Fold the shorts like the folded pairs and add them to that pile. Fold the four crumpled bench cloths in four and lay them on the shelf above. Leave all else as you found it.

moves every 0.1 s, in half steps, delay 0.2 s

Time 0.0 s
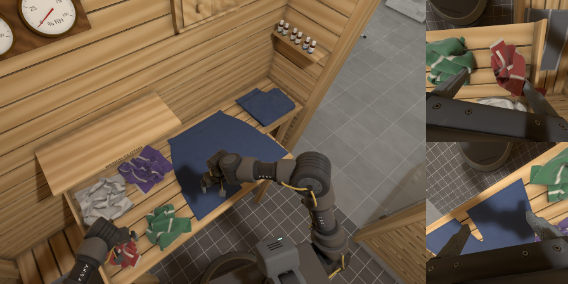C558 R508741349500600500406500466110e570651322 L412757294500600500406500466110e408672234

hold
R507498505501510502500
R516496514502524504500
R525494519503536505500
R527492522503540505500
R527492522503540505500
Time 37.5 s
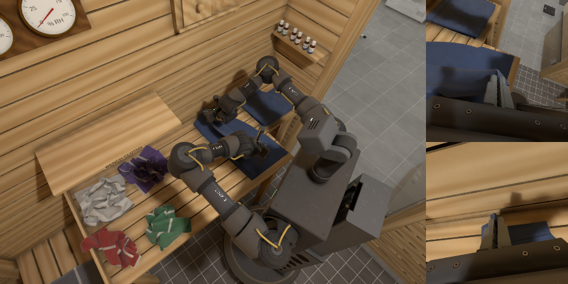C558 R493766471448562559575500566005e566685467 L564746402546574549573500431003e478676345

R496498497 L497500499 B500500499
R494498496500498500500 B500500497
R493500495 L496500497500498500500 B500500494
R493500495 L496500497 B500500491
R489500492500498500500 L495498498500498500500 B500500488
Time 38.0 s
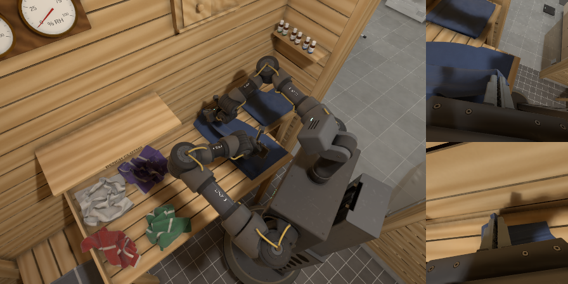C558 R493765471448562559575500566005e566685467 L564746403546574549573500431003e477676345

R486498489500496500500 L492498497500496500500 B500500486
R479500484500496500500 L488498495 B500500485
R472500480500494500500 L485500492500494500500 B500500483
R467500474500492500500e474496484 L482500491500494500500 B500500482
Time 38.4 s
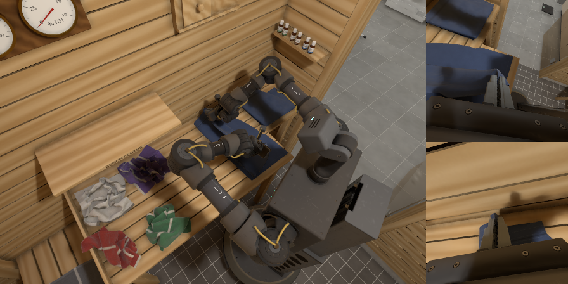C558 R496765473449562560576500565005e569685467 L566746403547574548572500430003e478675348

R464498473501492502500 L482500491500492500500 B500500480
R461498472501492502500 L480500492500492500500 B500500479
R459498471500492500500 L478500491500492500500 B500500477
R456500471500492500500 L475500490500492500500 B500500477
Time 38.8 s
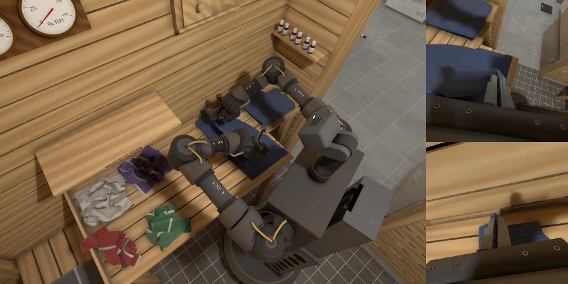C558 R498766474449562560577500564005e572685465 L567746403547574547571500429003e477675353

R453500468500490500500 L475500490500490500500 B500500477
R449500465500490500500 L474498488500490500500 B500500476
R448500463500490500500 L474498488500490500500 B500500476
R449500465500490500500 L474500488500490500500 B500500477
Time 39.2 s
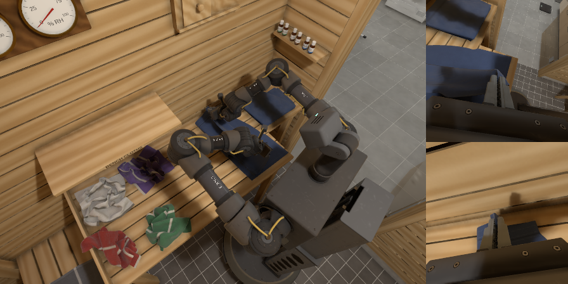C558 R499766475450561561577500563005e577686463 L567746404548574547570500429003e476675358

R449500465500490500500e468500476 L472500489500490500500 B500500478
R449498465500490500500e468498476 L472500489500490500500 B500500478
R449498465501490502500e466500477 L475500490500490500500 B500500479
R452498466500490500500 L475500490498490501500 B500500481
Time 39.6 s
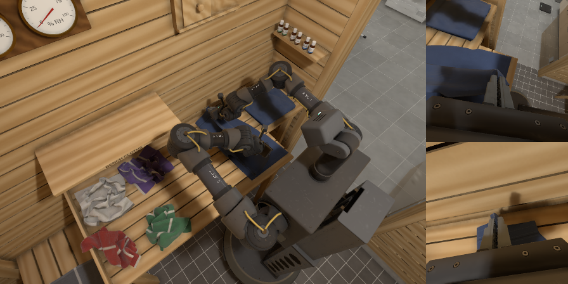C558 R500766476450562561578500563005e580687460 L567746404548574547570500428003e476674363

R455500469500490500500 L475500490498492501500 B500500483
R458498470500492500500 L477498489500492500500 B500500484
R461500472500492500500 L479500490500492500500 B500500486
R463498476500492500500 L483500493500492500500 B500500489
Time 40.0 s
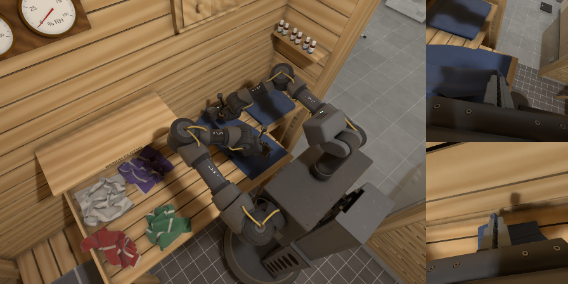C558 R498766475450562561577500564005e581687457 L567746404547575547570500429003e475672368

R469500478 L486500494500494500500 B500500491
R472500480501496502500 L486498494500494500500 B500500493
R479500484500496500500 L488498495 B500500496
R483498488500496500500 L491500496500496500500
